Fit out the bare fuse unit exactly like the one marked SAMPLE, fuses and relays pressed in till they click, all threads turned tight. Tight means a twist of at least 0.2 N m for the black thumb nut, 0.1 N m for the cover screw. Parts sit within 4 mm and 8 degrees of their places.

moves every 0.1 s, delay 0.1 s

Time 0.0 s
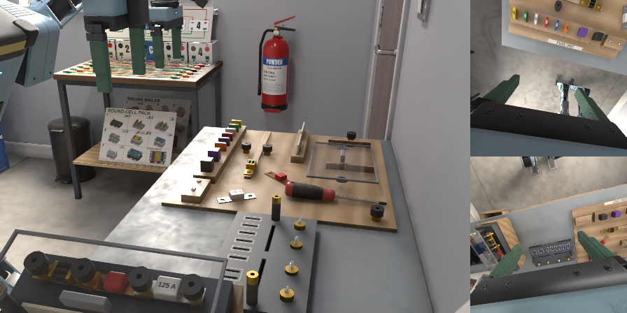C522 R458541428500600500521500598110e410503369 L460554530499600500479500402110e405503584

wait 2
R500501500500502500500
R500503499500504500500
R500505499500506500500
R499507499500509500500e502505497
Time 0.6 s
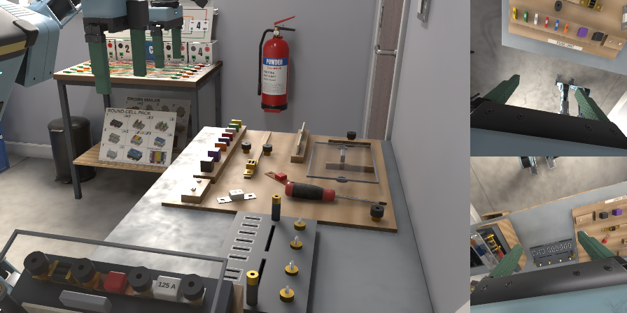C522 R458542427500600500525500597110e410503368 L460554530499600500479500402110e405503584

R499509498499511501500e503509496
R499511497499513501500e503509496
R499512497500516500500e502508494
R498513497500518500500e503509494
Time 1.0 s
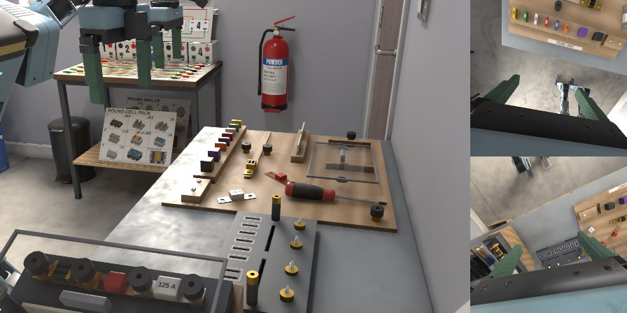C522 R457546427499600499542501591110e411506367 L460554530499600500479500402110e405503584

R498515497499519500500e503511494
R497516498499521501500e503512494
R497517497499523501500e503512494
R497517497499524500500e503514493
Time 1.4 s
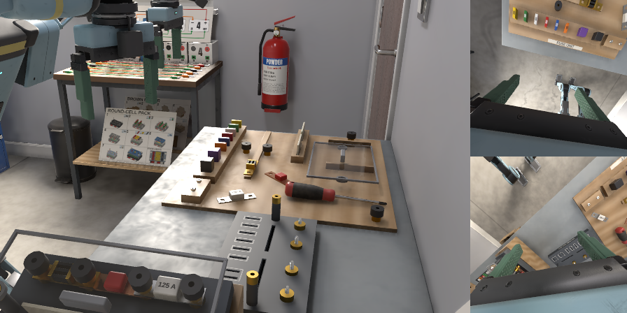C522 R456553425498600499567502574110e413510364 L460554530499600500479500402110e405503584

R496518497499525500500e502514492
R495519497499526500500e501514491
R495519497499526499500e501515491
R495519497500526499500e502516492
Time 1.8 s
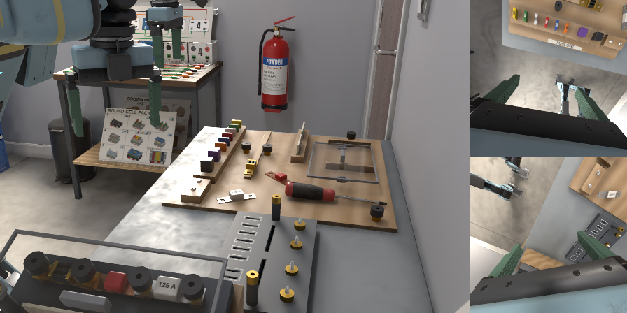C522 R454561424497600498590503543110e414516361 L460554530499600500479500402110e405503584

R495518497500527500500e501515492
R494517497500527500500e501515493
R494517498500526500500e501515494
R494516498500525499500e501514495
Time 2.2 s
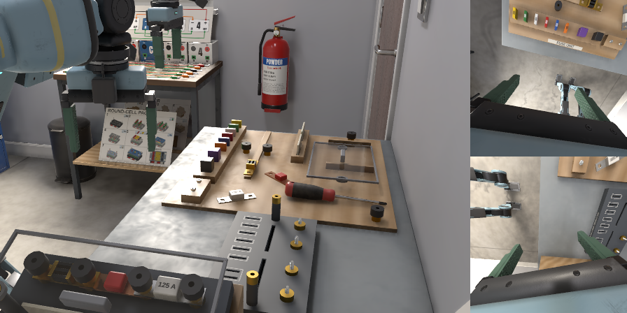C522 R452569423497600499600503505110e414523358 L460554530499600500479500402110e405503584

R494516498499525499500e500513494
R493515498500524500500e500512495
R494514499500522500500e499514493
R494513499500520499500e500514495
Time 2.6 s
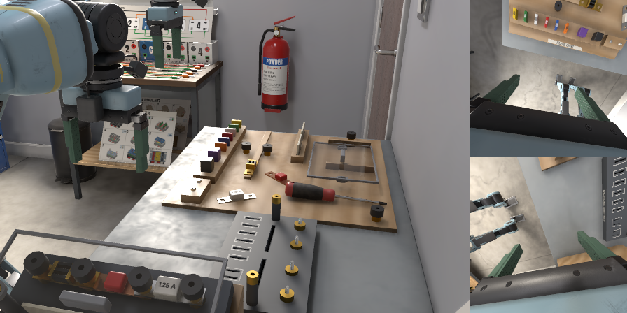C522 R449576422497600499595502468110e414529355 L460554530499600500479500402110e405503584

R495511499500518499500e499510496
R495509499500517500500e499509496
R496508499500515500500
R496507499501512500500
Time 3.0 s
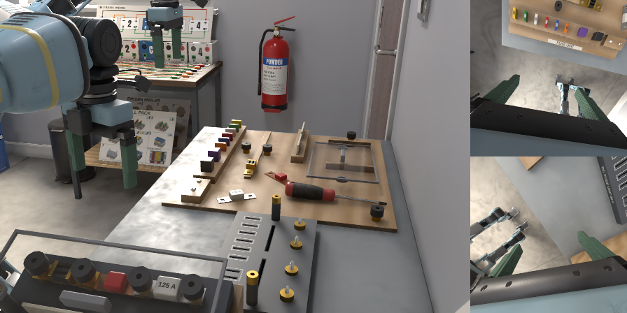C522 R447580422498600500583501444110e414534353 L460554530499600500479500402110e405504584

R497505500501509500500
R497504500500507500500
R498503500500505500500e500506499
Re500506499
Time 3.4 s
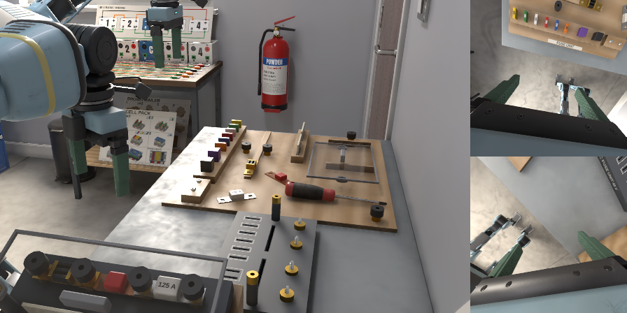C522 R446582421498600500575501433110e413535352 L460554530499600500479500402110e405504584

hold
hold
hold
hold
B501501502
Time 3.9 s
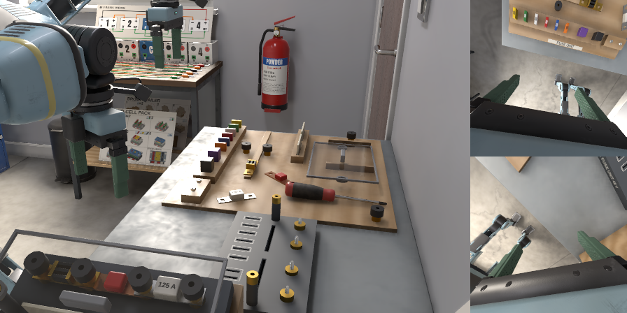C522 R446583421498600501574502433110e413537352 L460554530499600500479500402110e405503584

B504505507
B509510516
B514516525
B518522533
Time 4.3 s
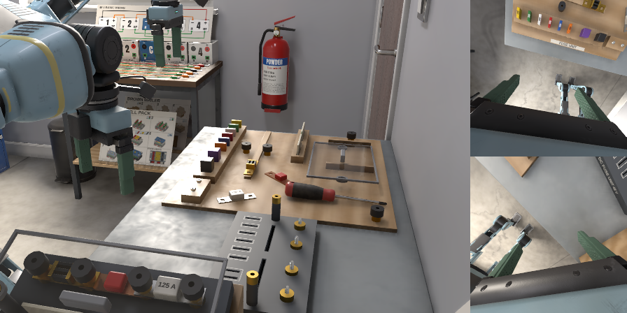C522 R448582425498600501576502434110e418537355 L460554534500600500481500402110e405503587

B522526540
B525530546
B527534551
B529536555
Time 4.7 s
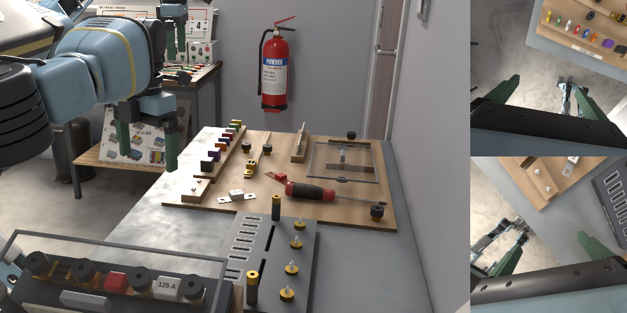C522 R463582447498600500583502444110e441537374 L463554557500600500493500400110e401503603

B530537557
B530538557
B530537556
B529535554
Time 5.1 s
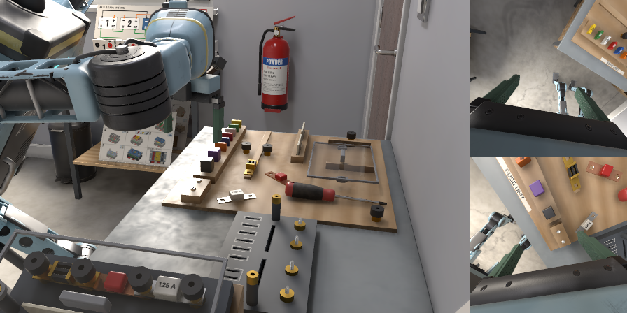C522 R480583482498600500591502459110e470537406 L461554590499600500510500401110e391503625

B526533551
B524530546
B521526539
B517521532
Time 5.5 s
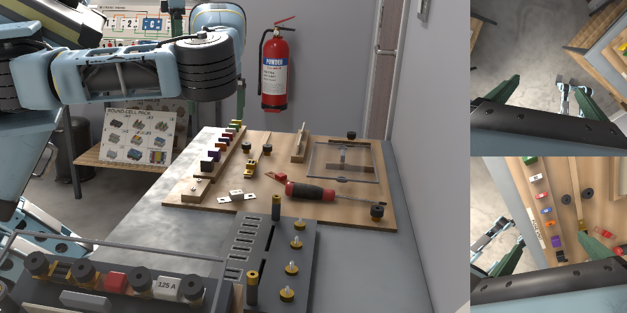C522 R489583516498600500596502473110e492537439 L454554620499600500525500403110e380503643

B513515524
B508509516
B504504507
hold
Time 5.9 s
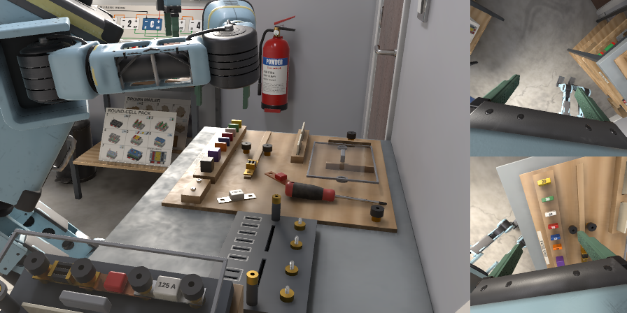C522 R492583534498600499598502481110e500537457 L448554634499600500533500406110e373503652

hold
hold
hold
hold
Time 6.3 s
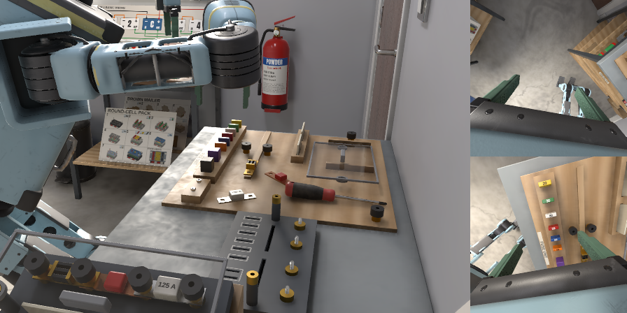C522 R492582534498600500598502481110e501537458 L448554634499600500533500406110e373503652

R500500500500500500460
R500500500500500500460
R500500500500500500460
R500500500500500500460
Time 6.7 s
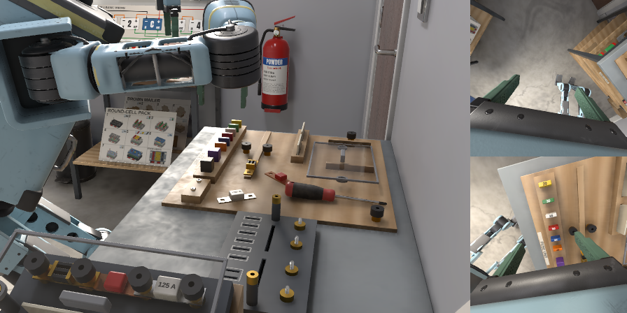C522 R492582534498600500598502481092e501537458 L448554634499600500533500406110e373503652

R500500500500500500462
hold
hold
hold
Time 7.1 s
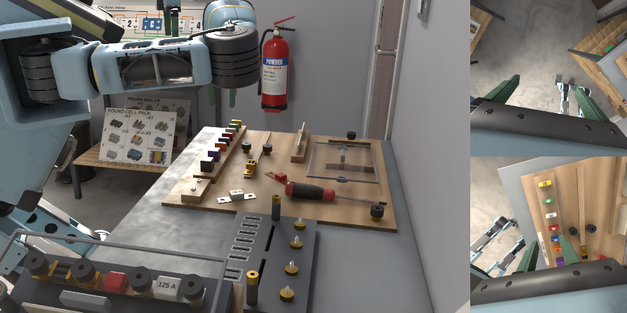C522 R492583534498600500598502481039e501537458 L448554634499600500533500406110e373503652

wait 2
R502511499
R505524498500499499500
R506533498
R507535498500499499500
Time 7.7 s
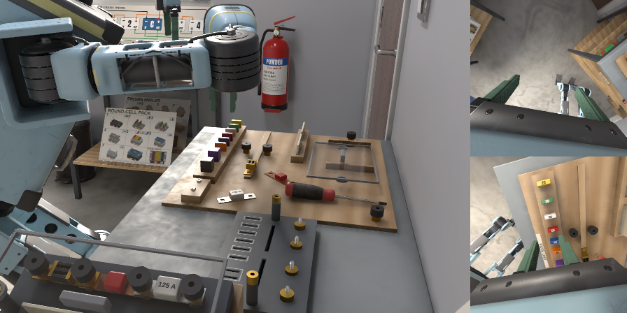C522 R493587534499600500598501482039e501539457 L448554634499600500533500406110e373503652

R505532499
R502527499
R501520499
R501513500
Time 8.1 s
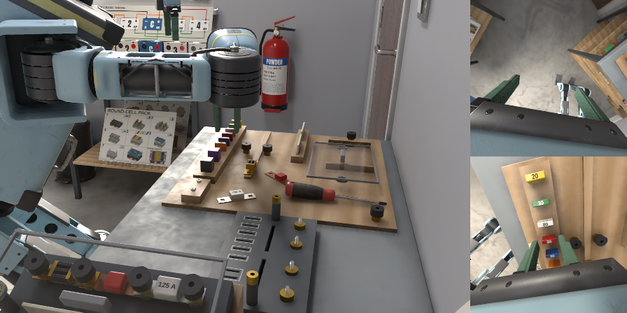C522 R495601533499600500598501482039e501547456 L448554634499600500533500406110e373503652

R500506500
hold
R500500500
hold
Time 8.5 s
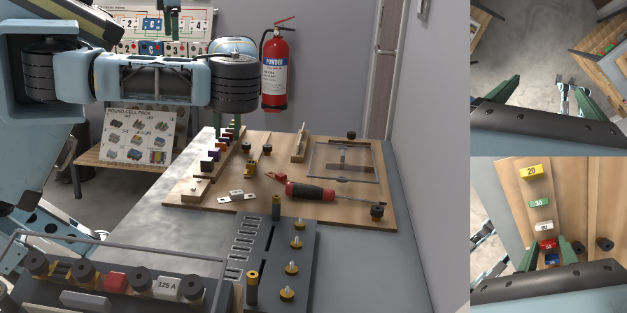C522 R495605533500600500598500482039e501549456 L448554634499600500533500406110e373503652

R500500500500499499461
hold
R500500500500500500500
hold
hold
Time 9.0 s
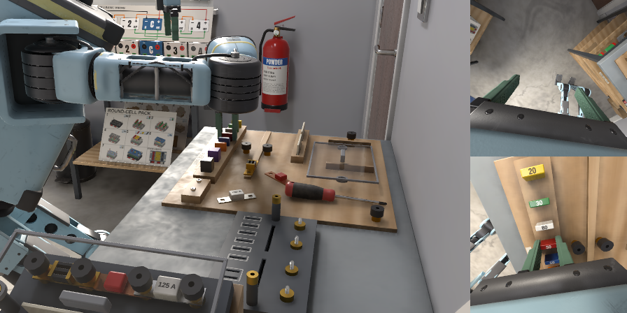C522 R495605533500600500599500483028e501549456 L448554634499600500533500406110e373503652

hold
R500484500
R501468499
R505460491
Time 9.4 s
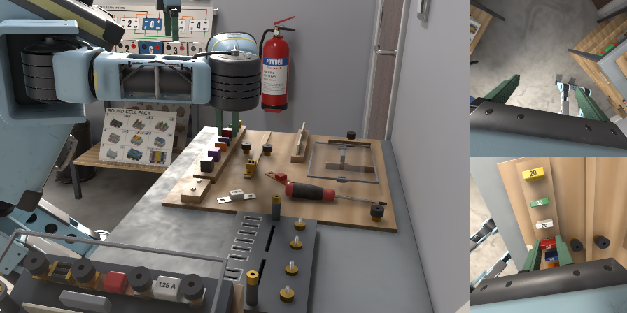C522 R495600533500600500599500483028e501547456 L448554634499600500533500406110e373503652

R511461480e498479481
R520471467500501500500e495482467
R526484458
R529493453
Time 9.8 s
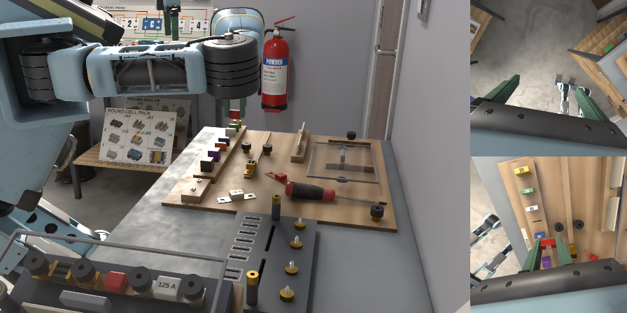C522 R502586523500600500598500482028e500539448 L448554635500600500533500406110e373503652

R529497451
R527497450500501500500
R523497449
R517498448
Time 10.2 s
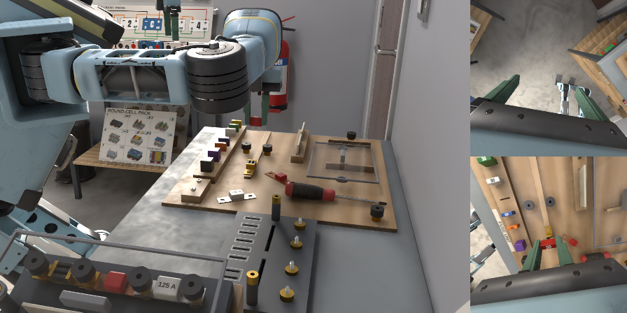C522 R514584501500600500598500481028e495539429 L448554635499600500533500406110e373503652

R512498446
R506498445499501500500
R500497445e472499462
R493497445e467499461
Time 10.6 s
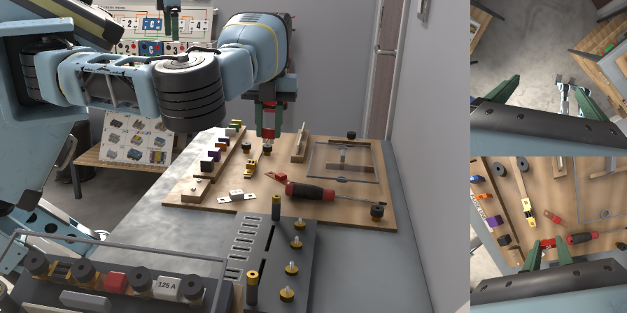C522 R519583478500600500598500481028e485541412 L448554634499600500533500406110e373503652

R489497445500501500500e463501462
R485498446
R483501447
R483506448
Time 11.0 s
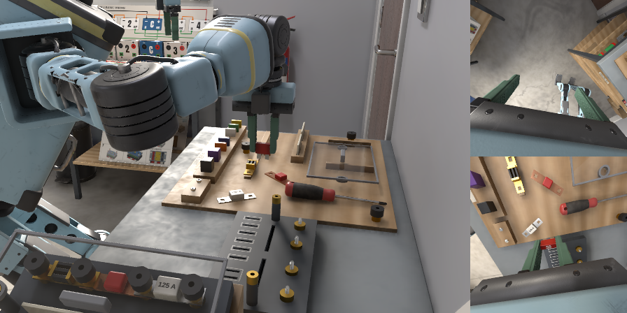C522 R514582454501600500598499480028e470541395 L448554634500600500533500406110e373503652

R485512452
R490524467500501501500
R495534483
R499531494
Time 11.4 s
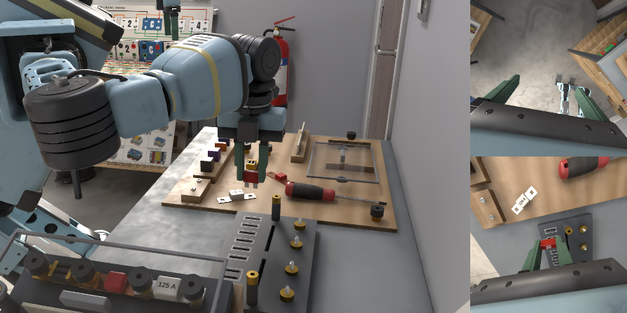C522 R509590436500600500598500479028e453543385 L448554634500600500533500406110e373503652

R500523499
R500512501
hold
R500500500
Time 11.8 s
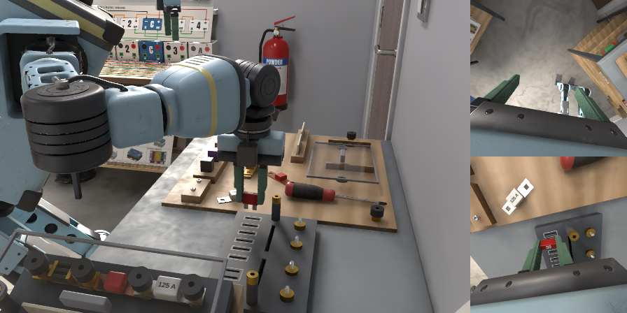C522 R508598436500600500598500479028e451544384 L448554634499600500533500406110e373503652

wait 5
R502501500
R504504499
R503509499499500500500
R501513500
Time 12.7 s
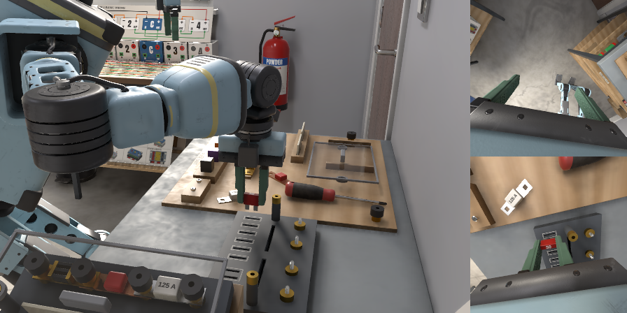C522 R509599436500600500598500479028e451544384 L448554634499600500533500406110e373503652

R500511500
R500507500
R500507499
R499509499
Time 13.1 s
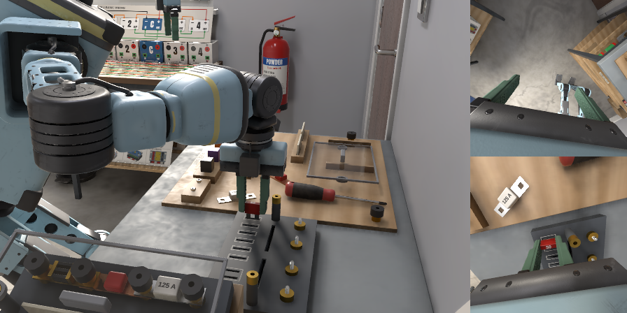C522 R510603436500600499598500479028e452545384 L448554634499600500533500406110e373503652

R499511498500500500500
R499512498
R499515497
R499517497
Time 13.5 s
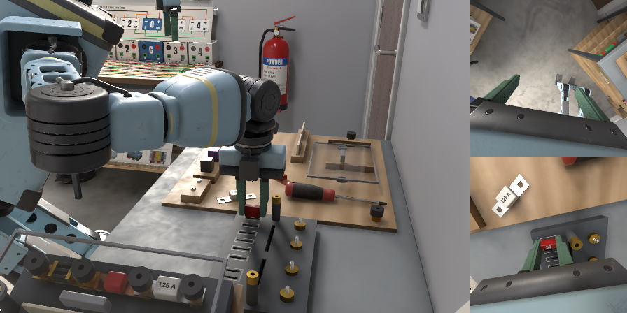C522 R509605435501600500598499480028e452545384 L448554635500600500533500406110e373503652

R499518497
R498516497
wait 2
R499511498
R499506499
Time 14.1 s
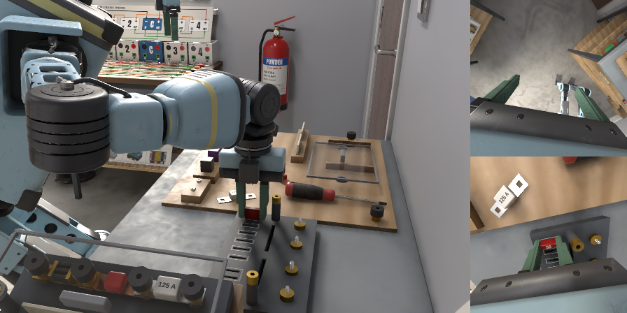C522 R509606435501600500598499480028e451545384 L448554635500600500533500406110e373503652

R500502500
R500500500
R500499500
hold
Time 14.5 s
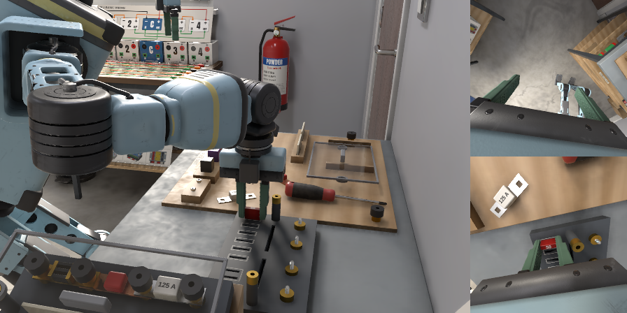C522 R509606435500600499598499480028e452545384 L448554634499600500533500406110e373503652

hold
R500499500500501501510
R500499500500501501508
hold
hold
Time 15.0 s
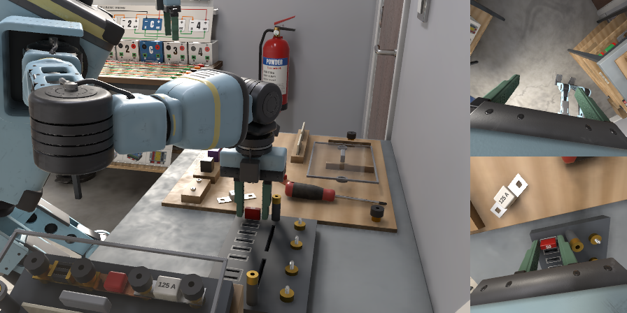C522 R510606435500600499598500479036e452545384 L448554634499600500533500406110e373503652

R500492500
R500478500
R499465505
R497458512
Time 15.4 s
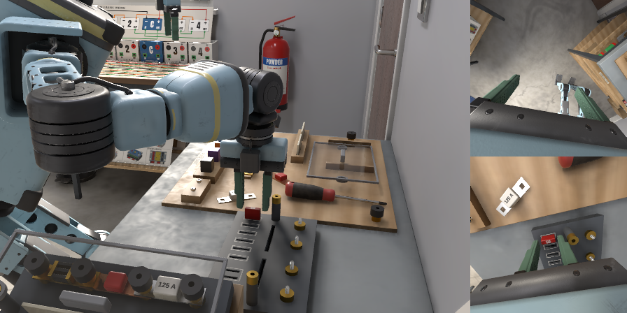C522 R509599436500600499598500479036e452544384 L448554634499600500533500406110e373503652

R495465526500500500500
R493480541e525496513
R491493551e532496517
R491500555e535497521
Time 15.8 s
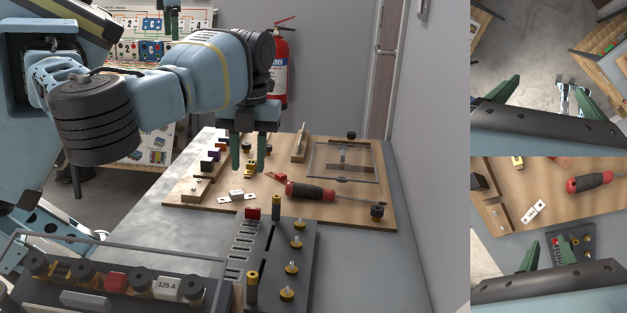C522 R507587449500600499598500479036e458543387 L448554634499600500533500406110e373503652

R491503555e537497526
R491503554
R490504554501500500500
R490504554
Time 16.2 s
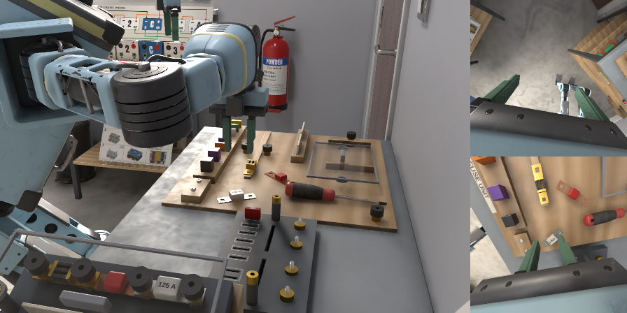C522 R502588473500600499598500479036e474542399 L448554634499600500533500406110e373503652

R491504554
R492504554e532499546
R494504555501501500500e529498549
R495504555e525498549
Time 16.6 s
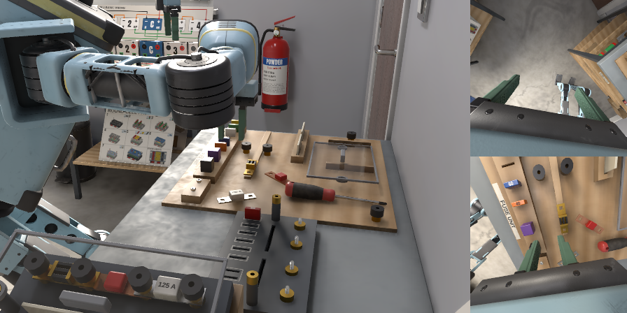C522 R498590496500600499598500479036e489542417 L448554634499600500533500406110e373503652

R496504554e521498551
R498504554
R500504554
R502504554
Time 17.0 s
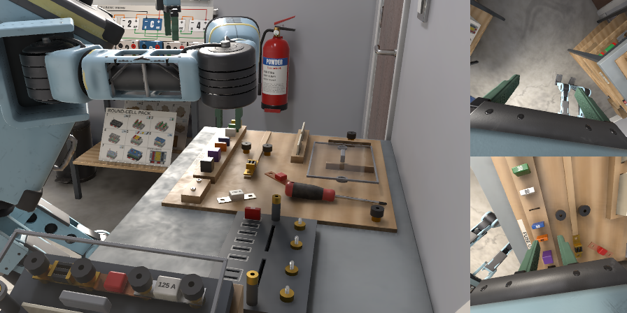C522 R497591520499600500598500478036e498541440 L448554634499600500533500406110e373503652

R504504554
R505504554
R506503551
R507503546
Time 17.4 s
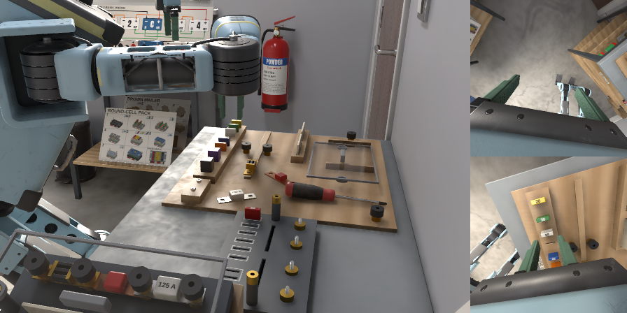C522 R498593544499600500598501478036e501542464 L448554634499600500533500406110e373503652

R507502537
R506502527
R505501516
hold
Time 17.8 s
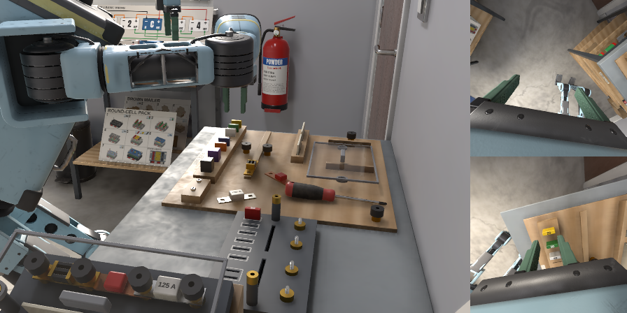C522 R500594559499600500598501478036e498543480 L448554635499600500533500406110e373503652

R501500501
hold
hold
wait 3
R500509500500500500503
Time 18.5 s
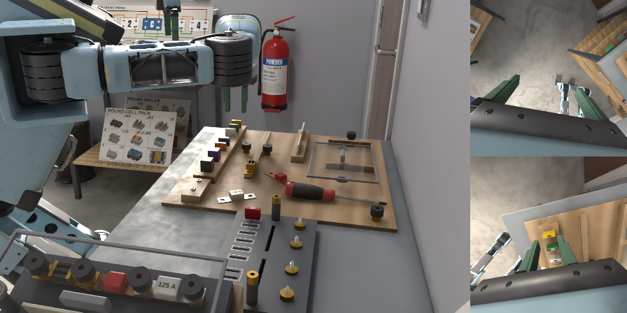C522 R500594559500600500598500478036e498543482 L448554634499600500533500406110e373503652

R501518500
R501521500
R501519500
R500515500
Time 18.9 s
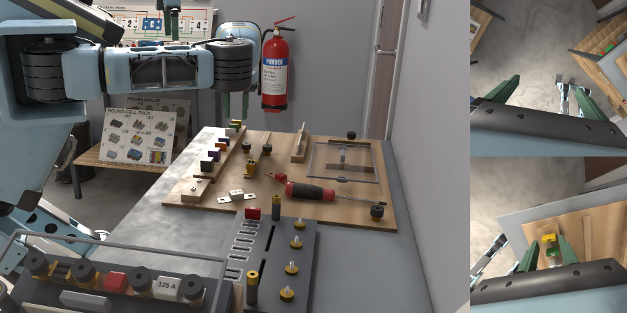C522 R501600559500600500598501478039e498546482 L448554634499600500533500406110e373503652

R500510501
R500505500
hold
hold
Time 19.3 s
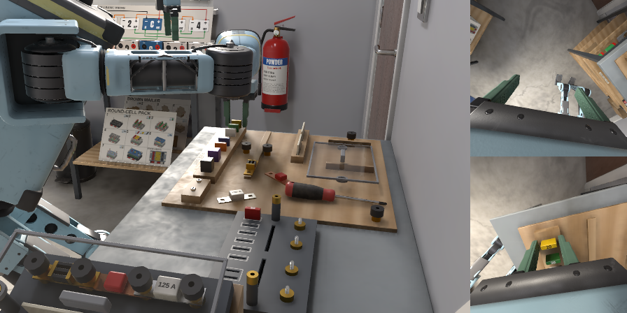C522 R501605560500600500598501478039e498548482 L448554634499600500533500406110e373503652

hold
R500500500500500500461
hold
hold
hold
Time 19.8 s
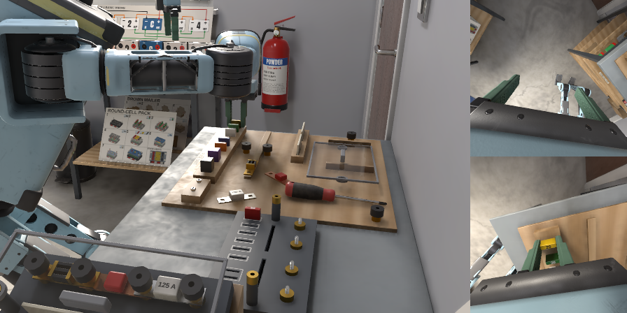C522 R501605559500600500598500478028e498548482 L448554634499600500533500406110e373503652

hold
hold
R500484500
R501468499e501479499
R505459492
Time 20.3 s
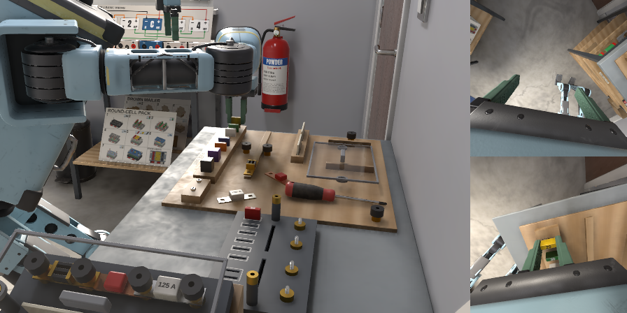C522 R501600559500600500598500478028e498547482 L448554634499600500533500406110e373503652

R511460481
R519471468
R525485457
R526494451
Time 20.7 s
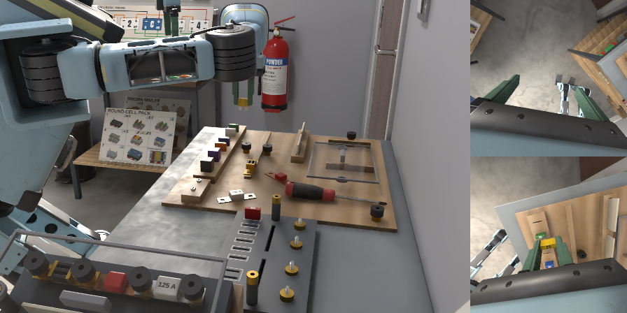C522 R507586549500600500598500478028e500538474 L448554635500600500533500406110e373504652

R524497450
R520498449
R516498447
R512499446
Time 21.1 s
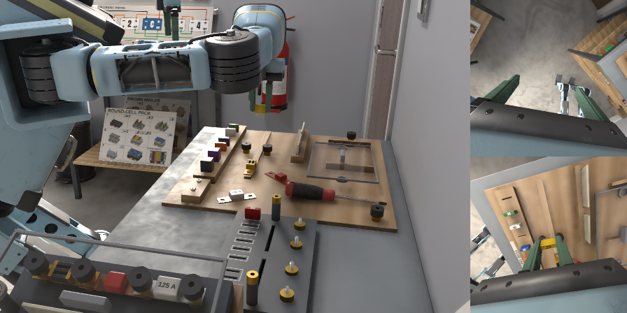C522 R517584527500600501598500478028e501538454 L448554635499600500533500406110e373504652

R509499445
R507498445e486500452
R505498445e483497454
R503498444
